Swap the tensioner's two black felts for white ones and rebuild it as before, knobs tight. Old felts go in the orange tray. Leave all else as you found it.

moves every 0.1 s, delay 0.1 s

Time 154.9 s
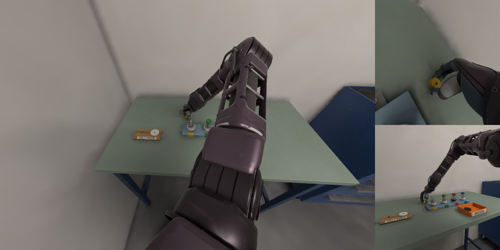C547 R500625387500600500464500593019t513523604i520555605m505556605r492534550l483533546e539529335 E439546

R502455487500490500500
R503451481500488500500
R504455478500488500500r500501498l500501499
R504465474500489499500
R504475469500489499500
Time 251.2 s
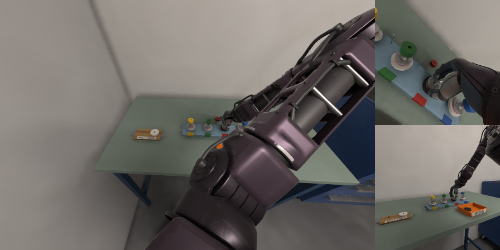C547 R549615360499600500500500600028t513519604i520560606m505559605r492534552l482533547e569514306 E439546

R498463500
R497461505
R496471516r499501499
R493486528
R492496538
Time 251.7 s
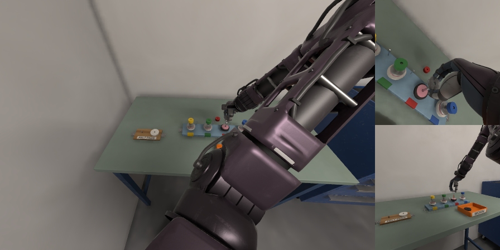C546 R549601364500600500500500600028t513519604i520560606m505559605r492534551l482534546e560503305 E439546

R491505540
R492513536
R493522529
R495531522
R496534515
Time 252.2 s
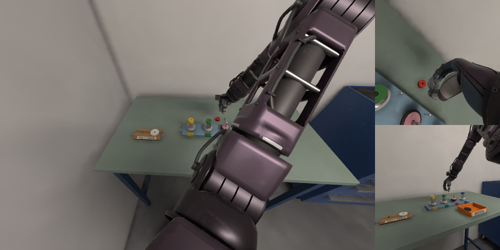C547 R545607380499600499500501600028t513519604i520560606m505559605r491535551l482534546e555511318 E439546

R497530510
R498520506
hold
hold
R499499499
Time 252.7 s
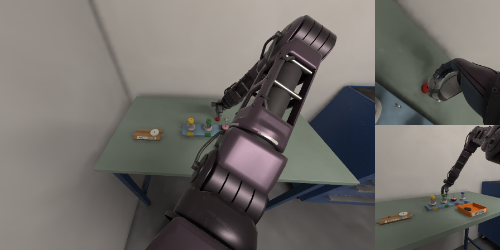C547 R544618384499600500500500600028t513519604i520560606m505559605r491535551l482534546e556520322 E439546

hold
R499501499
R500508499
R500515499
R501517499
R500514499e501512506
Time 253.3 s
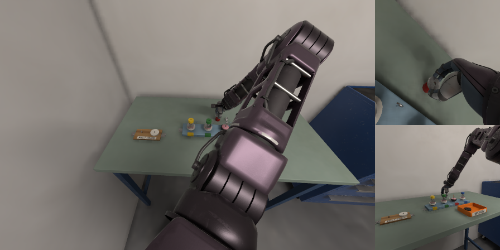C547 R545621384499600500500500600028t513519604i520560606m505559605r491535551l482534546e558524324 E439546

hold
hold
hold
R499500499t501503500m500498500
Rt500501500i500499500m500499500
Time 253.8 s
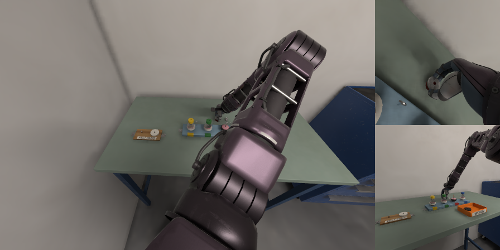C547 R545624384499600500500500600028t513519604i520560606m505559605r491535551l482534546e558525324 E439546

Rt500499500i500501500m500501500
Rt500497500i500503500m500503500
Ri500503500
hold
R499498499m500501500r500500502l500500501
R500491499
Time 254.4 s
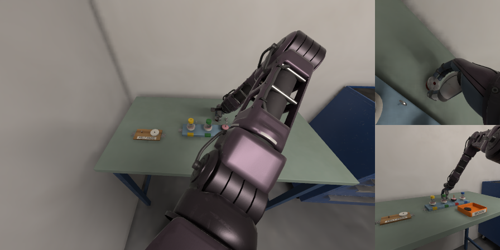C547 R545625384499600500500500600034t513516605i520563606m505562605r491535551l482534546e558525324 E439546

R500482499r500500502
R500469494r500500502l500500501
R500460488l500500501
R502458482r500500502l500500501
R502463479l500500501
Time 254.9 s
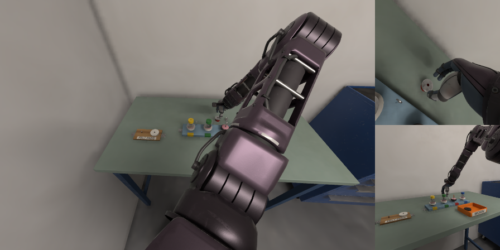C547 R545612381500600500500500600035t513515605i520563606m505562605r491534554l481534548e556513318 E439546

R504473474
R504482470r500499501
R505493464l501500501
R505501463
R505511468
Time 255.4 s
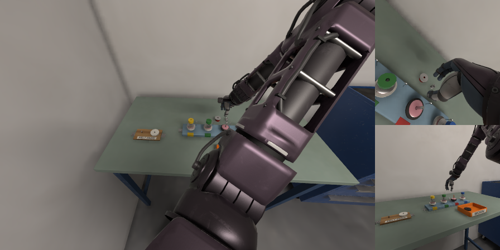C547 R548603368499600500500500600035t513515605i520563606m505562605r491534556l482534549e561505305 E439546

R503519478l500499501
R501528489
R499533496e512527513
R498529499e508524514
R498521499
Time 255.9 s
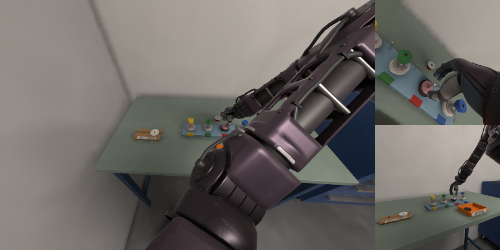C547 R549614360499600500500500600035t513515605i520563606m505562605r491533556l482533550e568514306 E439546

R499510499
hold
hold
R499500500t500501500
hold
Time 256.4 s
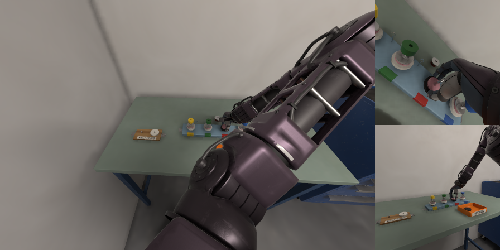C547 R549618360499600500500500600035t513515605i520563606m505563605r491533556l482533550e570517307 E439546

hold
Rt500506500i499494500m500495500
hold
Ri500494500m500495500
Rt500502499i500498499m500499499
Rt500506499i500496499m500497499r500500499l501500499
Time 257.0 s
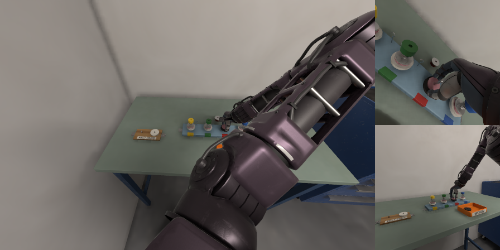C547 R549618361499600500500500600030t513517605i520559606m505560606r491533556l482533550e569517307 E439546

Ri499497499r500500498l501500498
Rr500500497
Rl500500498
R499499499
R499496499r500501498l500501498
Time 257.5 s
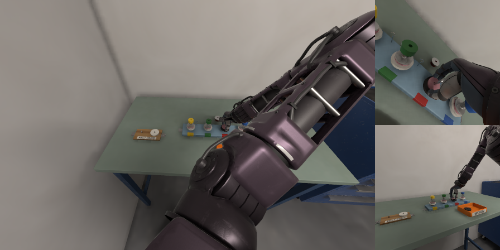C547 R549618360499600500500500600029t513518605i520560605m505561606r491533553l482533548e569517307 E439546

R499491500
R498482500
R498474499
R499468499
R498466501
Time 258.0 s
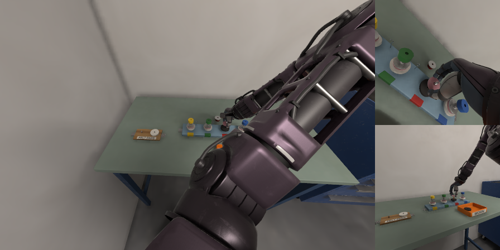C547 R549609360499600500500500600029t513518605i520560605m505560606r491534551l482534546e566509304 E439546

R497472510
R495482521
R493492533
R491499540
R491507539
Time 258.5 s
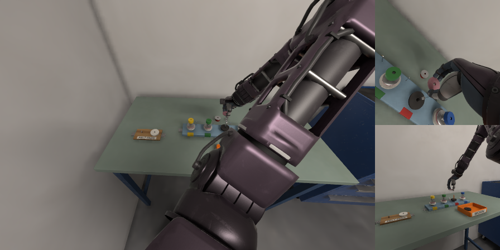C547 R547601371499600500500500600029t513518605i520560605m505560606r491534551l482534546e557504309 E439546

R492515534
R494524525
R496530519
R497531513
R498525508
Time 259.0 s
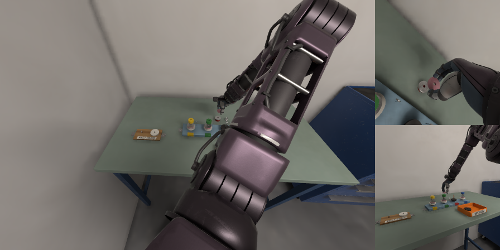C547 R545612383499600500500500600029t513518605i520560605m505560606r491534551l482534546e555515320 E439546

R498514503
hold
R499500499
hold
hold
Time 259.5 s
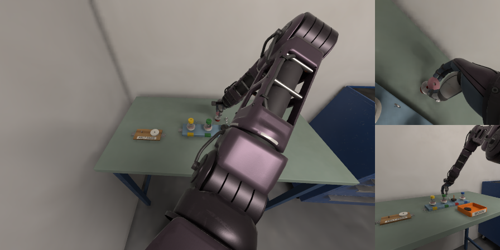C547 R545616384499600500500500600029t513518605i520560605m505560606r491534551l482534546e556518322 E439546

R499508499
R499515498
R499518498
R499513499
R498507499
hold
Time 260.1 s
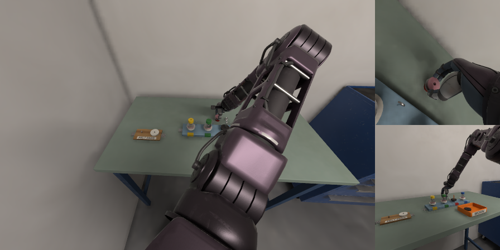C547 R544622384499600500500500600029t513518605i520560605m505560606r491534551l482534546e558524323 E439546

R499500499
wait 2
Rt501503500i500498500m500499500
Rt501500500i500499500m500499500
R500498499t500498500i500502500m500502500
R500496499t500496500i500505500m500505500
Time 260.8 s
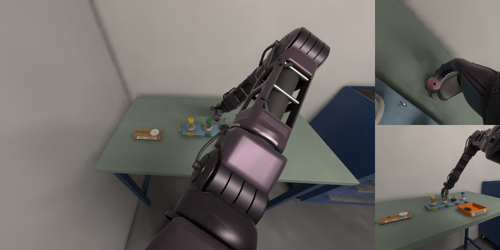C547 R544623384499600500500500600030t513517605i520560606m505560606r491534551l482534546e558524324 E439546

R499491499t499492500i500510500m500510500r500500501l500500501
R499484499i500508500m500508500r500500502l500499502
R500472495t500496500i500504500m500504500
R500463489r500500502l501499502
R502461483r500500502l500500501
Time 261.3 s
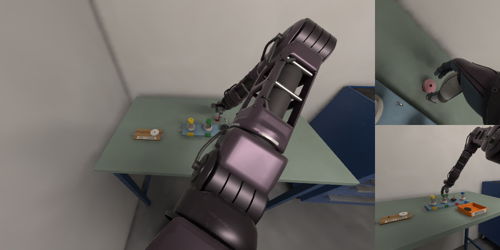C547 R545615383499600500500500600046t512510605i520569606m505569606r492534553l482533548e556515320 E439546

R502466478l500500501
R504476473l500500501
R505485469r500500501e506482476
R507494464e512489476
R506502463e518496477
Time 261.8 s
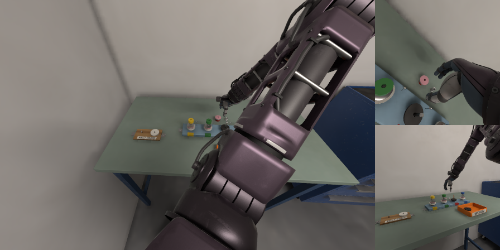C547 R547603371499600500500500600046t513510605i520568606m505569606r492534555l482533550e558504308 E439546

R505511469
R503520478
R501530489
R499537496
R499533499
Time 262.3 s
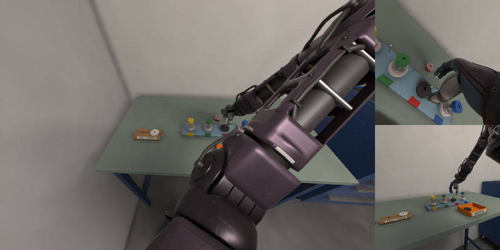C547 R549611361499600500500500600046t513510605i520568606m505569606r492534556l482533550e568513306 E439546

R498524500500500499500
R498512499
hold
hold
hold
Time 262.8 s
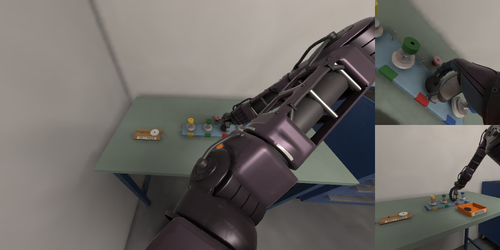C547 R549620360500600500500500600046t513510605i520568606m505569606r492534556l482533550e570519308 E439546

Rt500504500i500495500m500494500
hold
Rt500504500i500494500m500494500
Rt500499499i500494499m500499499
Rt500500499i500498499m500498499
Rt500506499i500498499m500497499r500500499
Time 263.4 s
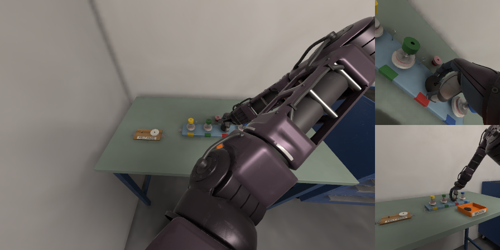C547 R549620360500600500500500600040t513510605i520562605m505564606r492534556l482533550e570519308 E439546

Rt500508500r500500497l500500498
Rt500507500
R499499500
R499495500r500501498l501501498
R499489500t500505499
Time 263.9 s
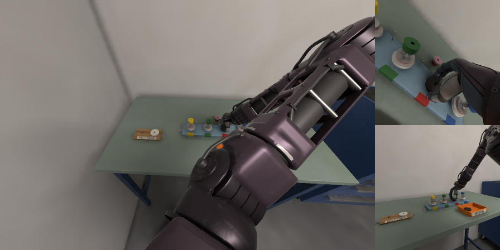C547 R549619360500600500500500600039t513512605i520563605m505564605r492534553l482533548e570518308 E439546

R499479499
R498471499
R499463499
R499462499500501500500t501506500i499497500r500500499
R500470496500508500500m500497499
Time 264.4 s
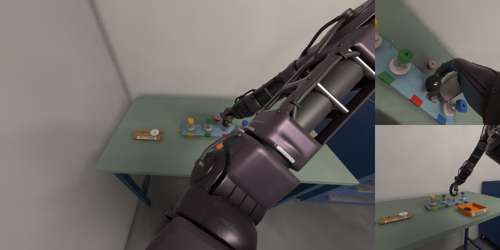C547 R549607360500600500500500600039t513512604i520563605m505564605r492535551l482534546e565506302 E439546

R500482492500515500500
R501492489500520500500l500500499e483486501
R502497487500521500500e485490503
R503498486500522500500
R503499485500522500500r500500499
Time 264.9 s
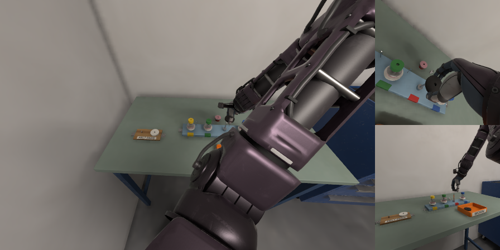C547 R550601356500600500527500596039t513512605i520563605m505564605r492535551l482534545e557499301 E439546

R503499486500521500500
R503499486500521500500t500507499
R503499486500522500500
R502500486500521500500
R502500486500521500500e497500504
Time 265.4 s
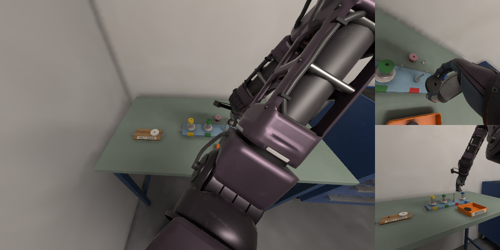C547 R552600350500600500559500581039t513512604i520563605m505564605r492534550l482534545e553497303 E439546

R502500486500521500500e502503502
R503500486500522500500e509506500
R503500485499522500500e509506500
R503500485499521500500e508506501
R503500486499521500500e510508500
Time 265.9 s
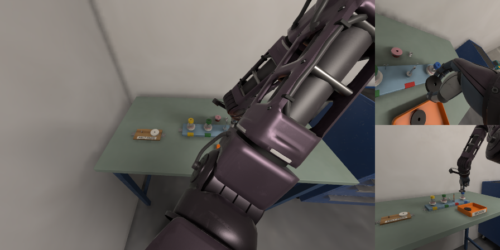C547 R554600343500600500583500555039t513512604i520563605m505564605r492534550l482534545e556499303 E439546

R502500486500521500500e509508501
R503500486500521500500
R502499486500522500500
R502500486500522500500
R502500486500521500500
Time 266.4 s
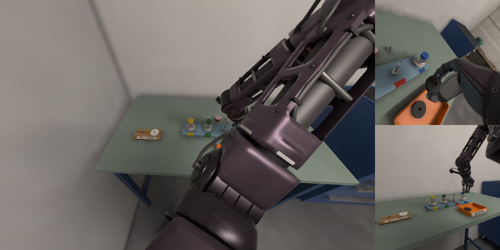C547 R556600336499600500597500523039t513512604i520563605m505564605r492534550l482534545e558501303 E439546

R503501486500521500500
R503501486499521500500
R503502486499521500500
R503504487500521499500
R502505487500521499500
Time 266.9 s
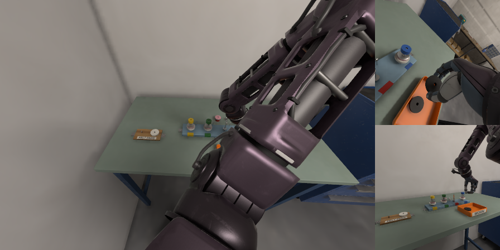C547 R557601330499600500599501488039t513512604i520563605m505564605r492534550l482534545e558501305 E439546

R502505489500519500500
R501505490499517500500e490499509
R501506492500516500500e462488519
R500508492500517500500e449487526
R500509493500519500500e457494525
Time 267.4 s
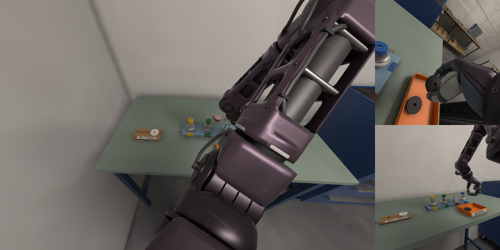C547 R559604325500600500591500459039t513512604i520563605m505564605r492534550l482534545e546499311 E439546

R501510492500521500500e474504520
R502512492500521500500e487509517
R502512493500521500500e495512514
R501513494500521500500t499506500e500513513
R500513495500521500500e503513511
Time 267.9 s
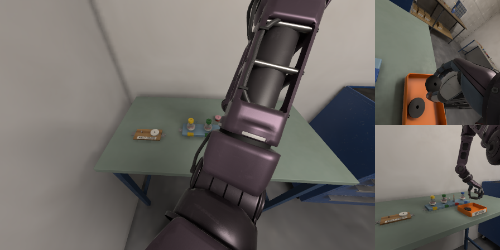C547 R560609322500600500572500430039t513512604i520563605m505564605r492534550l482534545e540502319 E439546

R500513496500522500500e505514511
R500513496500521500500e507514509
R500511496500519500500e507513508
R499507497500512500500
hold
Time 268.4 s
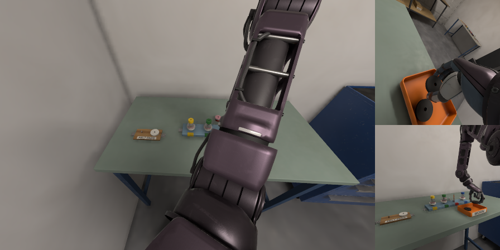C547 R560616320500600500545500411039t512512605i520563605m505564605r492534550l482534545e542508323 E439546

hold
R499501500
R500506501
R501513502
R501521502t501507499e498519514
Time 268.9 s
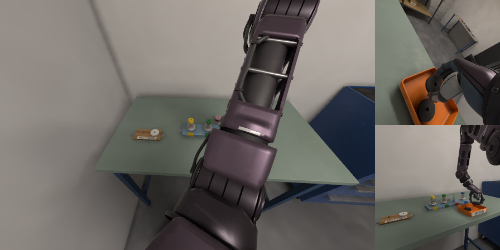C547 R560617321500600500543500410039t512512605i520563605m505564605r492534550l482534545e542510325 E439546

R500525501e495523517
R500521500e496519514
R499513499e497512509
Re498506505
R499502499
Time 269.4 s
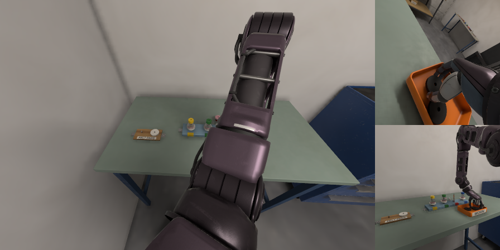C547 R561626321500600500543500410039t512512604i520563605m505564605r492534550l482534545e540517330 E439546

hold
hold
Rt501505500i500498500m500498500
Rt500502500i500499500m500499500
Rt500499500i500501500m500501500
Rt500497500i500504500m500503500
Rt500497500m500504500
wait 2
